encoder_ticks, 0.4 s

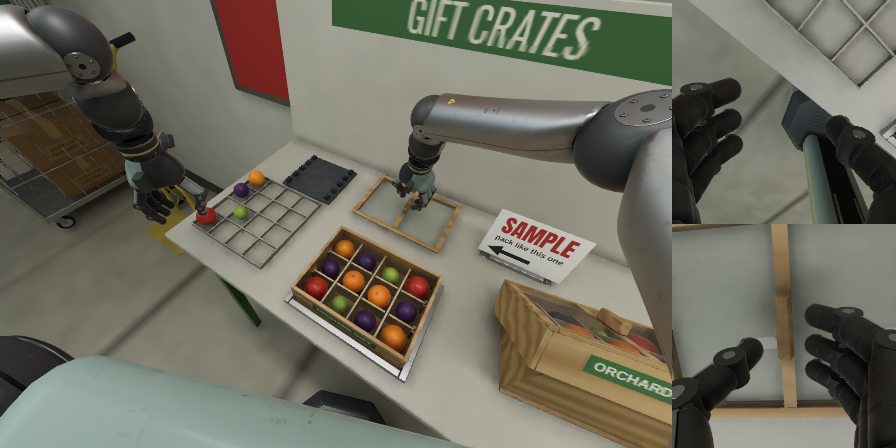R joints 103 5 -125 62 -60 11 -97, 715 -91 73, 27 -6 -96, -38 -92 -5, 29, tips 0 -24 145, 23 23 147, 0 23 147, -23 23 147. L joints 150 65 -143 116 -84 20 -126, 435 417 203, 1 1 -100, 24 -97 -1, 60, tips 0 39 145, 23 -38 147, 0 -38 147, -23 -38 147. Torso joints 736. Base. Camera 131 17 608, 63 13 -77, 20 -98 0
3217,2110,627,2754,1368,2177,947,29,0,-24,145,23,23,147,0,23,147,-23,23,147,3751,2793,419,3367,1091,2270,618,60,0,39,145,23,-38,147,0,-38,147,-23,-38,147,736,0,0,2048

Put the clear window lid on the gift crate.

3214,2111,627,2755,1371,2173,947,28,0,-23,145,23,22,147,0,21,147,-23,21,147,3750,2793,419,3367,1091,2270,618,60,0,40,144,23,-38,147,0,-38,147,-23,-37,147,736,0,0,2048
